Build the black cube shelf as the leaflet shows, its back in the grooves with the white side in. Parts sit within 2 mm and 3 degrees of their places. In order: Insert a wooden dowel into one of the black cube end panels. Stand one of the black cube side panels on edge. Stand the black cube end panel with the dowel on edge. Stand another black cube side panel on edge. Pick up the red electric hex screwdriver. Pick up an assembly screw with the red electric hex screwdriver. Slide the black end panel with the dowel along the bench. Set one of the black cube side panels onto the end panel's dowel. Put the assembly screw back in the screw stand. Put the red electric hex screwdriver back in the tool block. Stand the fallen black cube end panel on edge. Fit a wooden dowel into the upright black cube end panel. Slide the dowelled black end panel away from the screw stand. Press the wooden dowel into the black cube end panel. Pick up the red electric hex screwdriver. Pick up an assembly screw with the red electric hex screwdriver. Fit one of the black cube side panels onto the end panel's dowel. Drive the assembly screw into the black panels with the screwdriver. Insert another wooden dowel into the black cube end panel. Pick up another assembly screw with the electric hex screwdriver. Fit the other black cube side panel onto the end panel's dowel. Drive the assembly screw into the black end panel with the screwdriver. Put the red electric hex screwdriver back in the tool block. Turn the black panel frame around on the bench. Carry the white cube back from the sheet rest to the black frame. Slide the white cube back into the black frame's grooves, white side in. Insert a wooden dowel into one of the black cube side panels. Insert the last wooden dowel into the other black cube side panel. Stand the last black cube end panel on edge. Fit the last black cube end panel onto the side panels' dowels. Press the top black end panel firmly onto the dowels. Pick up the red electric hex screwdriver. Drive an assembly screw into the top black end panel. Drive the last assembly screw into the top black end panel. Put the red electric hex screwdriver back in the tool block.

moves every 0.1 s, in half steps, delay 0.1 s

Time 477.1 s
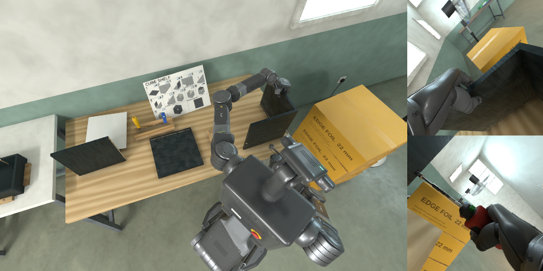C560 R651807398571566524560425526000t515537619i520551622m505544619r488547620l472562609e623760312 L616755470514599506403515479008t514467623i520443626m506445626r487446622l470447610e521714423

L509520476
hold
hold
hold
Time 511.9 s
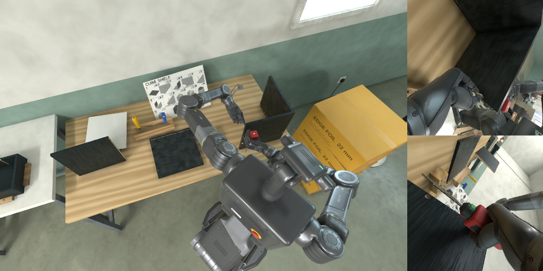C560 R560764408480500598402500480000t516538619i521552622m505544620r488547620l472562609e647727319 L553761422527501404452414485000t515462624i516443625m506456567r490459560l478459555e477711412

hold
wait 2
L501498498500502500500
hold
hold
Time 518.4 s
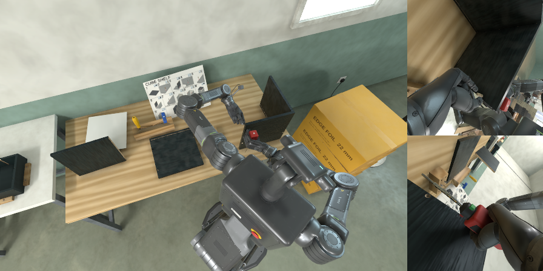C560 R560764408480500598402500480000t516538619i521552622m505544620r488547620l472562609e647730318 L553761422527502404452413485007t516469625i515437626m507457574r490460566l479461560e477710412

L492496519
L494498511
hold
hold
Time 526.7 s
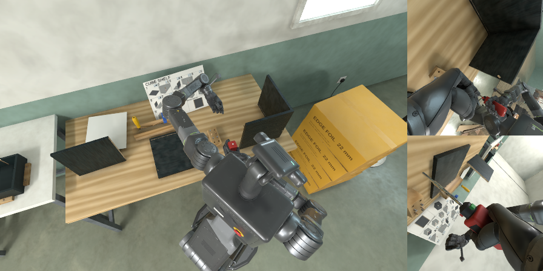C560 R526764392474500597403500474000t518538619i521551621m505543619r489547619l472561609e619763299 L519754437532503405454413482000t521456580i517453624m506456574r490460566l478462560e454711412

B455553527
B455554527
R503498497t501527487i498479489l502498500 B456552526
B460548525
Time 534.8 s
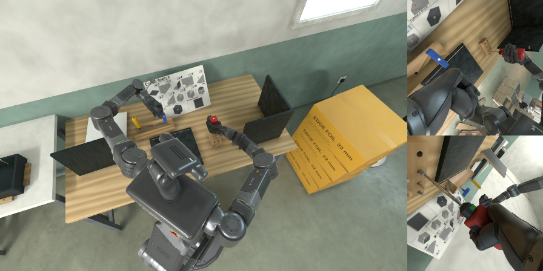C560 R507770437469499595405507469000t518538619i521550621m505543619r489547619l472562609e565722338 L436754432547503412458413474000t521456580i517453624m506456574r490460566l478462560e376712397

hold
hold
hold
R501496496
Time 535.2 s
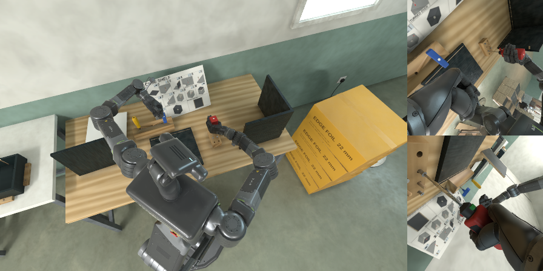C560 R507770437469499595405507469000t518538619i521550621m505543619r489547619l472562609e565722338 L436754432547503412458413474000t521456580i517453624m506456574r490460566l478462560e376711397

R502484494503498500500
R501466496
R501448496
R501442496
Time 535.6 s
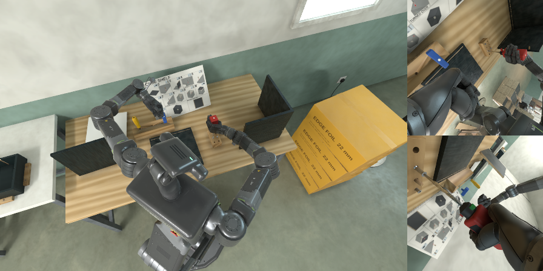C560 R507768436468498595406507468000t518538619i521550621m505543619r489547619l472562609e566720338 L436754433547503412458413474000t521456580i517453624m506456574r490460566l478462560e376712397

R499442494
R500446497502500501500
R501450498
R500468497500500500500
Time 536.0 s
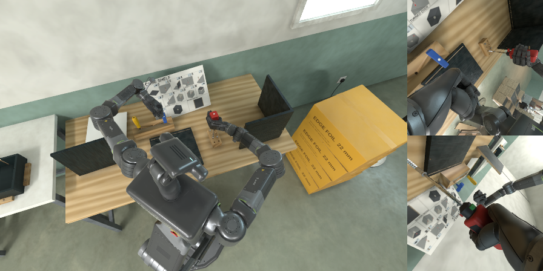C560 R507757436468497595405508468000t518538619i521550621m505543619r489547619l472562609e570713337 L436753432547503412458413474000t521456580i517453624m506456574r490460566l478462560e375711397

hold
hold
hold
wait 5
R501494498t501525490l501498500 L497490503509502502500
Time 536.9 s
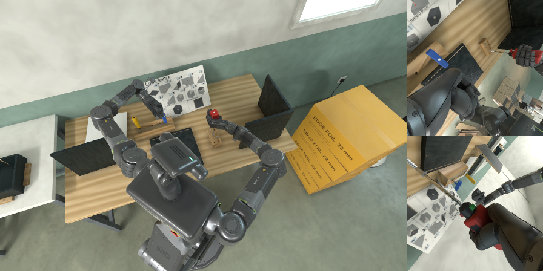C560 R507754436468496595405508468000t518538619i521550621m505543619r489547619l472562609e571711337 L436754432547503412458413474000t521456580i517453624m506456574r490460566l478462560e376711397

R501490498 L492482509518504507500
R500486497 L486472517529506508500
R501484496 L482468522535506510500
R501482496 L480464525540508511500
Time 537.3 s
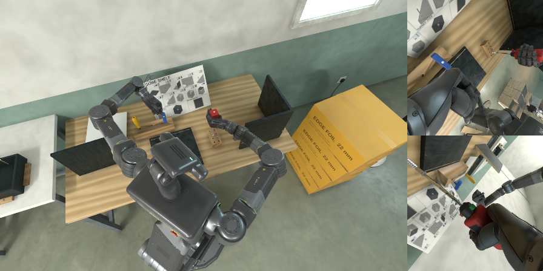C560 R507753436468497595405507468000t518538619i521550621m505543619r489547619l473562610e571710337 L435752434545511412459414469000t521456580i517453624m506456574r490460566l478462560e375710397

R501482496 L483462525540508514500
R500482497 L483462525540508514500
R500482497 L483464525540508511500
R500482497 L481464523540508511500
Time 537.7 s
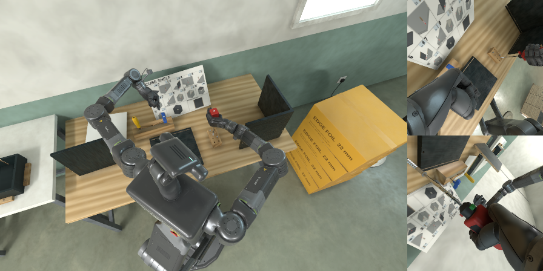C560 R507751436468497595405508468000t518538619i521550621m505543619r489547619l473562610e572708336 L431747439539536415464422450000t521456580i517453624m506456574r490460566l478462560e372706395

R501482496 L482464522540508511500
R503482497 L482464522541508513500
R501482496 L482464522541508513500
R500482497 L482464522541508513500
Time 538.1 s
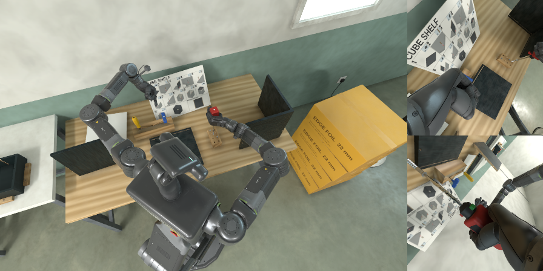C560 R507747436468496595405508468000t518538619i521550621m505543619r489547619l473562610e572706336 L426741446530563428467437430000t521456580i517453624m506456574r490460566l478462560e370703393

R500482497 L482466522538508513500
R500482497 L482466522538508513500
R500482497 L482466522541508513500
R500482497 L482466519541508513500
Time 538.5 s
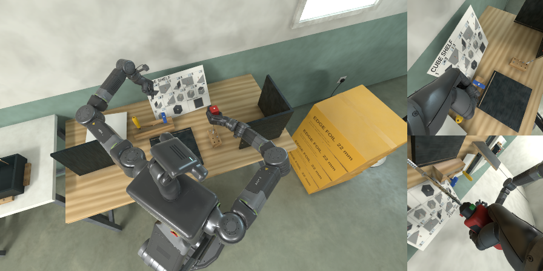C560 R507745436468497595405508468000t518538619i521550621m505543619r489547619l473562610e573705336 L422735451520582446467454417000t521456580i517453624m506456574r490460566l478462560e367701390

R500482497 L482466519540508511500
R501482496 L482468519540508511500
R501482496 L482468519541508513500
R500482497 L482468519541508513500
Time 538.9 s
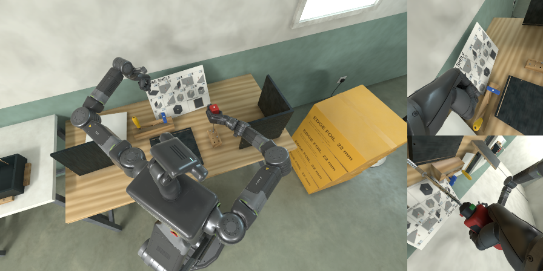C560 R507742436468497595405507468000t518538619i521550621m505543619r489547619l473562610e573703336 L418730457511595469466475410000t521456580i517453624m506456574r490460566l478462560e364700386

R500482497 L482470519538506513500
R501484498 L485474516531506509500
R503488497 L491480511525504507500
R503492497 L496488505
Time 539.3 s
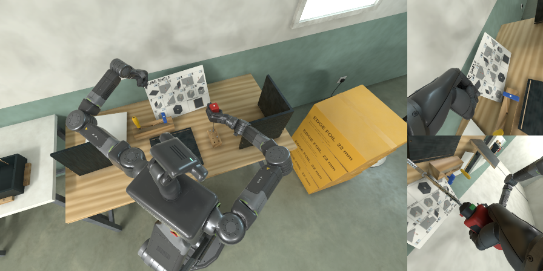C560 R507739436468496595405507468000t518538619i521550621m505543619r489547619l473562610e573701335 L414725462502600494463495407000t521456580i517453624m506456574r490460566l478462560e361699382

L498494499506502502500
hold
hold
hold
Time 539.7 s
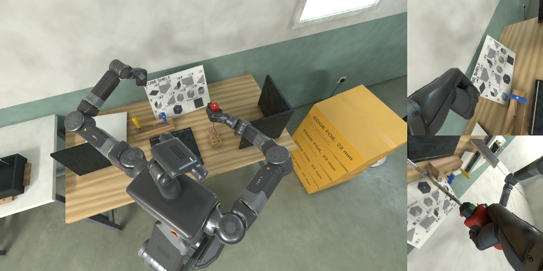C560 R507739436468497595405507468000t518538619i521550621m505543619r489547619l473562610e573700335 L414724463500600500461500408000t521456580i517453624m506456574r490460566l478462560e360699381

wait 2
R498496496
hold
L501496496
R501496496
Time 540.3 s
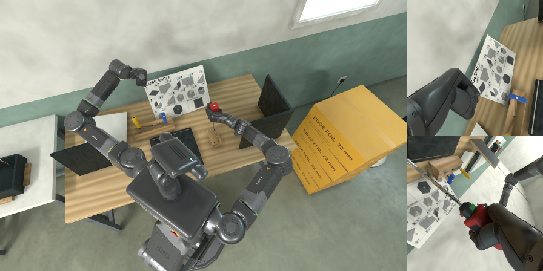C560 R507739436468497595405507468000t518538619i521550621m505543619r489547619l473562610e573700335 L414724463500600500461500408000t521456580i517453624m506456574r490460566l478462560e360699381

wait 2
Lt500500502i500496501
Lt499501515i498482504m499499511r500501505l500500501
Lt497517537i498464504m498490531r499499525l501502514
Lt495545540i503450500m498462546r498473550l499490538
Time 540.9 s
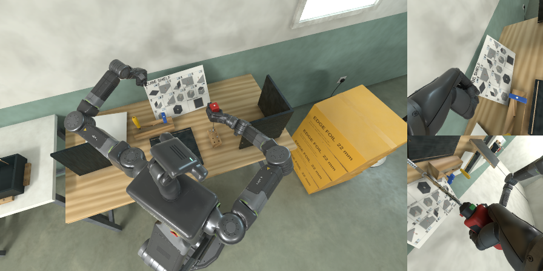C560 R507739436468497595405507468000t518538619i521550621m505543619r489547619l473562610e574700335 L414724463500600500461500408000t520456591i516443627m506456582r490461570l478462561e360699381

Lt496550525i503463498m498441536r497445548l494457545
Lt498538505i505475495m500457516r498438525l493436525
Lt499518498m501476501r500465505l496448502
Lm500490499r500484498l500476494
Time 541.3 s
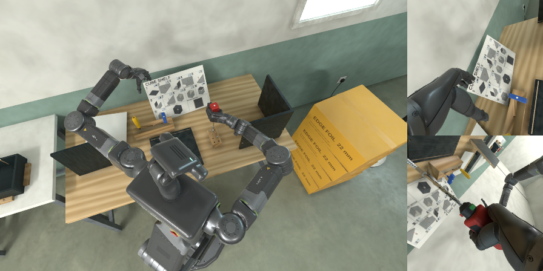C560 R507739436468496595405508468000t518538619i521550621m505543619r489547619l473562610e574700335 L414724463500600500461500408093t515508624i520398625m504402625r487403623l472411608e360699381

Lm500493500r500493499
Li500499500l500498499
Ll499498499
hold
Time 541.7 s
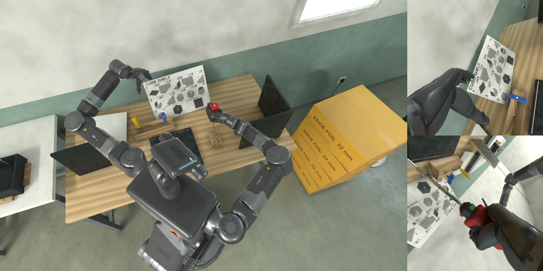C560 R507739436468496595405508468000t518538619i521550621m505543619r489547619l473562610e574700335 L414724463500600500461500408096t515512623i521394624m504394625r487393622l472397603e360699381

hold
B500500503
Ll500499500 B499499511
Rr499500500l501497499 B498497524
B498494537
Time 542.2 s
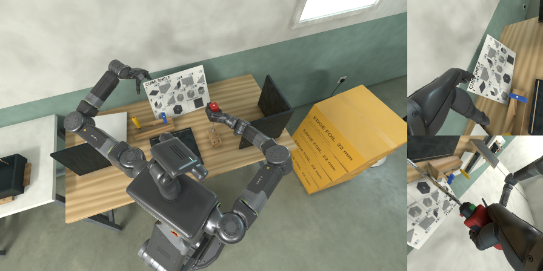C560 R506739437467497594406507467000t518538619i521550621m505543619r489547619l473562610e573700336 L412724462500600500462500407096t515512623i521394624m504394625r487393622l472396602e359699380

B497493550
Rl501499500 B496492560
B496491567
B496489573
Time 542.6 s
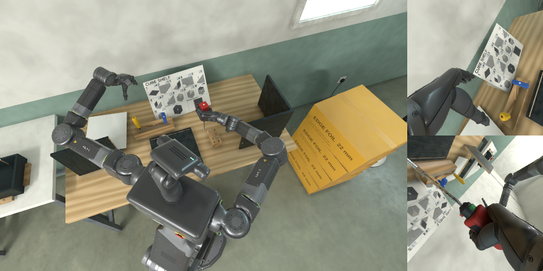C560 R489739437455496589411507455000t518538619i521550621m505543619r488547620l473561609e569700347 L393724450500600500475500403096t515512623i521394624m504394625r487393622l472397603e351699361

B496489579
B495489581
B495489581
B495489577
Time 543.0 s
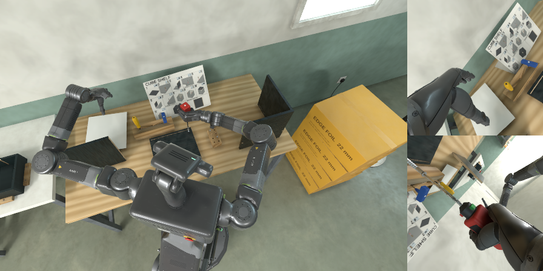C560 R465739434439496579421508439000t518538619i521550621m505543619r488547620l473562609e560700363 L368724429500600500494500400096t515512623i521394624m504394625r487393622l472397603e344699330

B496490572
B496491566
B497492558
B497493547
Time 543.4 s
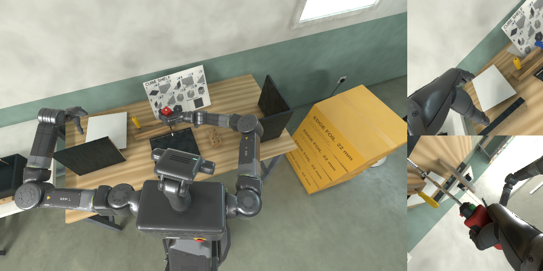C560 R439739426423496564436508423000t518538619i521550621m505543619r488547620l473562609e547700376 L346724399500600500516500401096t515512623i521394624m504394625r487393622l472397603e343699298

B498495535
B499497523
hold
hold
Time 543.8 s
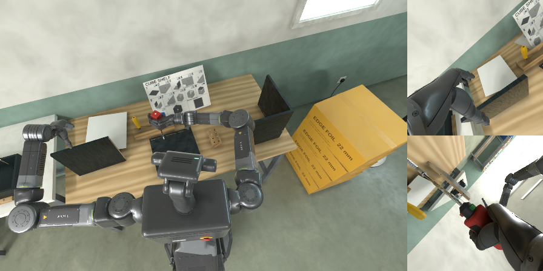C560 R425739418415496553447508415000t518538619i521550621m505543619r488547620l473562609e540700382 L335724379500600500529500404096t515512623i521394624m504394625r487393622l472397603e346699282

hold
hold
hold
hold
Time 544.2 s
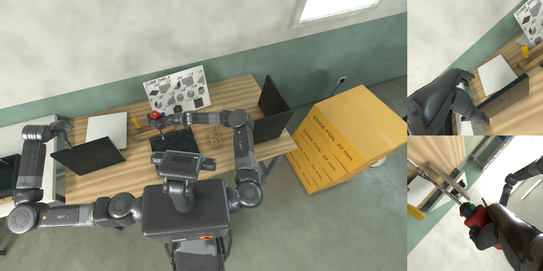C560 R424739418415497553447507415000t518538619i521550621m505543619r488547620l473562609e540700382 L335724380500600500529500404096t515512623i521394624m504394625r487393622l472397603e346699282

L505522497t500489501i500505501m500506500r500505500l500505503
Rl500499500 L507548498t500484501i500511501m500512500r500511500l500509505
L507564498t500485501i500513501m500513500r500511500l500510505
L505556497t500487500i500512500m500513500r500511500l501510504
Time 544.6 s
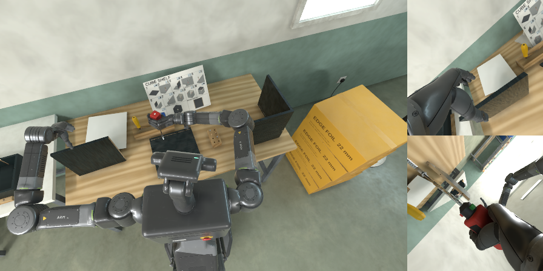C560 R424739418415496553447507415000t518538619i521550621m505543619r488547620l473562609e540700382 L335726379500600500529500404093t515506624i521398625m504397625r487397622l472400605e346699281

L505536497t500487500i500512500m500512500r500511500l501510502
Lt500494500i500511500m500512500r500512500l500511501
Lt500495500i500505500m500506500r500512500l500503500
Lt500497500i500505500m500505500r500505500l500503499
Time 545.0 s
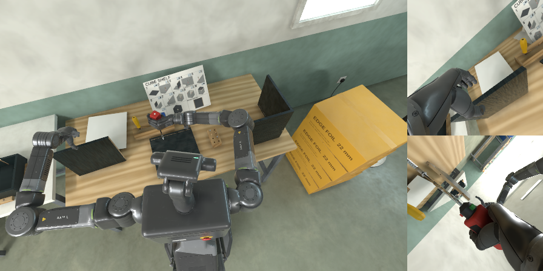C560 R424739418415497553447508415000t518538619i521550621m505543619r488547620l472562609e540700382 L336736379500600500529500404056t515487624i521417626m504416625r487414622l473417610e346699279

Lt500496500i500503500m500501500r500504500
Lt501482497i500510499m500505499
Lt500498500i500502500m500501500
L501496498t500504500i500499500m500501500
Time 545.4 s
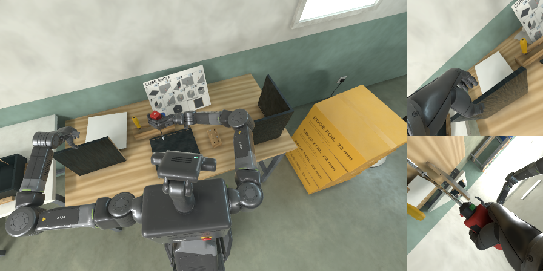C560 R424739418415496553447507415000t518538619i521550621m505543619r488547620l472562609e540700382 L336736379500600500529500404043t515480624i521423625m504421625r487421622l473420609e346699279

hold
L503496500
L503496500
hold
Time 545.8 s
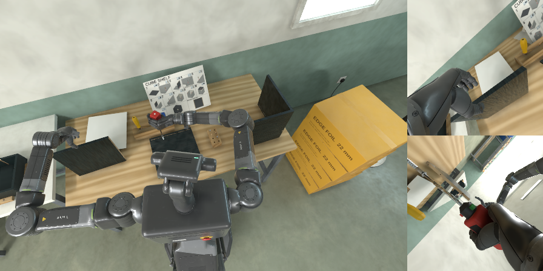C560 R424739418415496553447508415000t518538619i521550621m505543619r488547620l472562609e540700382 L336736379500600500529500404047t515484624i521422625m504422625r487422622l473420609e346699279

hold
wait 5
L503512497r500502500l500503500
L503528497503500500500t500492500i500505500m500502500
L503548497t500498500i500502500
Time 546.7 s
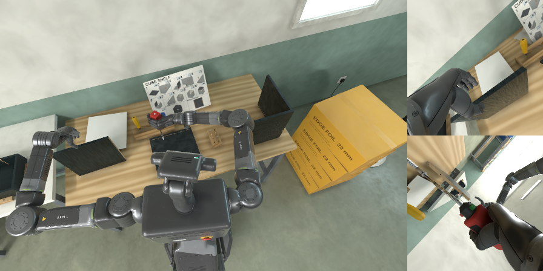C560 R424739418415496553447507415000t518538619i521550621m505543619r488547620l472562609e540700382 L336737380500600500529500404047t515484624i521422625m504422625r487422622l473420609e346699279

L503558497t500493500i500504500m500502500
L503562497t500502500i500499500
L503556497i500499500
L503544497i500499500
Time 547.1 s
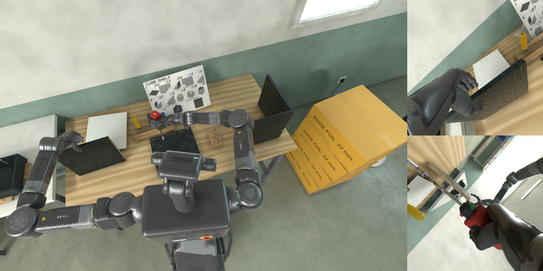C560 R424739418415497553447508415000t518538619i521550621m505543619r488547620l472562609e540700382 L336748380500600501529501404038t515478624i521426625m504424625r488424622l473423609e347699277

L504532498
L504516498
hold
hold
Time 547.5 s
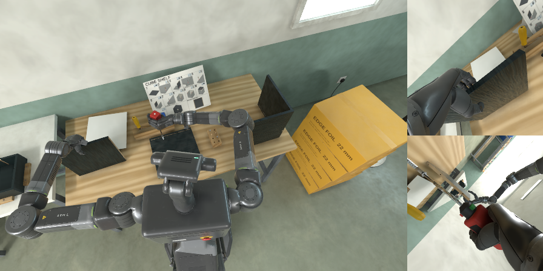C560 R424739418415497553447508415000t518538619i521550621m505543619r488547620l472562609e540700382 L336755379500600501529501404042t515482624i521425625m504424625r488424622l473423609e346699278

hold
Lt500496500i500505500m500504500r500505500l500506500
hold
Rt500525490l502498500 Lt500496500i500505500m500504500r500506500l500506500
Lt500497500i500505500m500504500r500506500l500505500
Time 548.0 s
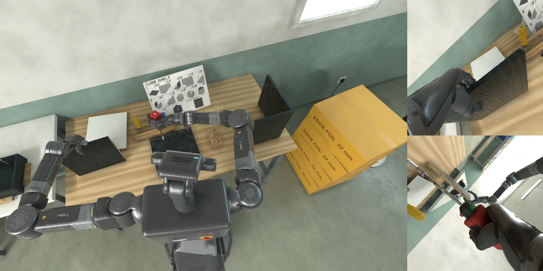C560 R424739418415496553447507415000t518538619i521550621m505543619r488547620l472562609e540700382 L336755379500600501529501404035t515478624i521429625m504428625r488428622l473428609e347699277

Lt500497500i500505500m500504500r500506500l500505500
Lt500497500i500505500m500504500r500506500l500505500
Lt500497500i500505500m500504500r500506500l500504500
Lt500497500i500505500m500504500r500506500l500504500
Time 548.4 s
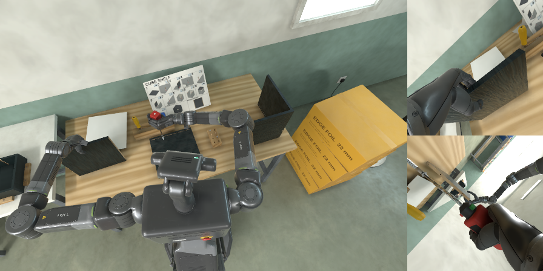C560 R424739418415496553447507415000t518538620i521550621m505543619r488547620l473562610e540700382 L336755379500600501529501404026t515475624i521435625m504433625r488436622l472434609e347699277

Lt500496500i500505500m500504500r500506500l500504500
Li500506500m500504501r500506500l500504500
Lt500496501i500506500m500504501r500506500l500504500
Lt500496500i500506500m500505500r500506500l500504500
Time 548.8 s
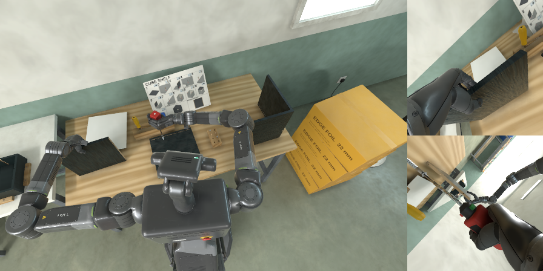C560 R424739418415497553447507415000t518538620i521550621m505543619r488547620l473562610e540700382 L336755379500600501529501404017t515471624i521442626m504438626r487444622l472439609e347699277

Lt499500500i500501500m500506500l500504500
Li500500499m500506499r500501499l500504500
Lm500506499l500504500
Lm500505500
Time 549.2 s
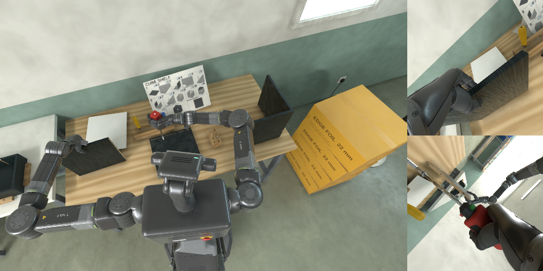C560 R424739418415496553447507415000t518538620i521550621m505543619r488547620l473562610e540700382 L336755379500600501529501404014t515472625i521443626m504444625r487447622l472444609e347699277

Rr500499499l500498499 Lt501487497i500506498m500501499r500502499l501503500
Lt503468488i499515494m500505496r501503499
Lt506455477i498523489m501511493r501505498
Lt506453474i498525487m501513493r501507497l501502499
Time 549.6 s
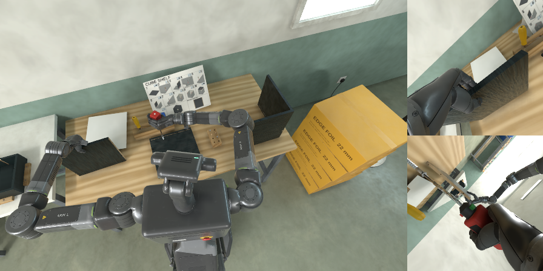C560 R424739418415497553447508415000t517538620i521550621m505543619r488547619l472562609e540700382 L336755379500600501529501404010t515469624i521445625m504445625r487446622l473447609e347699277

Lt506454474i498526487m500514493
hold
hold
Lr501507497
